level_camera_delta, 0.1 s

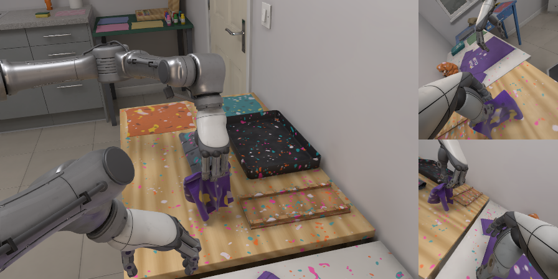R -107 494 446, -3 99 14, 97 0 22, 77, tips 11 4 134, 25 98 136, 6 98 135, -11 98 132. L -25 486 708, -6 98 17, -22 -18 96, 0, tips 19 -49 131, 24 -64 135, 7 -64 135, -11 -59 132. Base. Camera 1427, -2 49 87, 100 4 0

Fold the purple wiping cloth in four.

R500500500500500500501t500500500i500499500m500500500r500500500 L499500503t501482492i498517493m499509496r500499500
